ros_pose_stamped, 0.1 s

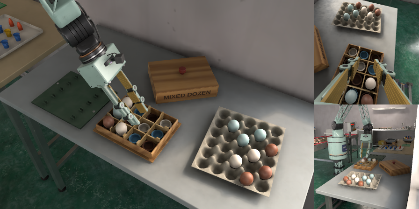R 684 -480 110, 7 -55 -83, -99 -14 0, 50. Base. Camera 128 -903 876, 59 36 -72, 53 -85 1
pose: {position: {x: 0.6835, y: -0.4798, z: 0.1098}, orientation: {x: 0.721, y: -0.629, z: 0.219, w: 0.192}}
gripper: {position: 0.0502}
base: {forward: 0.0000, left: 0.0000, turn_left: 0.000}

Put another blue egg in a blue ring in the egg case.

pose: {position: {x: 0.7197, y: -0.5320, z: 0.1107}, orientation: {x: 0.720, y: -0.628, z: 0.223, w: 0.192}}
